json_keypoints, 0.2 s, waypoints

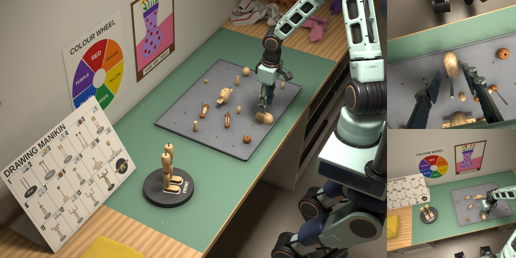R 399 -142 91, 0 0 -100, -1 100 0, 49. Base. Camera -173 1364 1339, 38 -65 -65, -86 -51 0
{"arm": {"points": [399.7, -142.1, 210.9, 400.0, -176.2, 90.8, 399.0, -107.1, 91.1]}, "base": [0.0, 0.0, 0.000]}

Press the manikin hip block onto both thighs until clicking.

{"arm": {"points": [399.1, -141.5, 205.2, 399.9, -176.3, 85.3, 398.7, -107.2, 85.2]}}
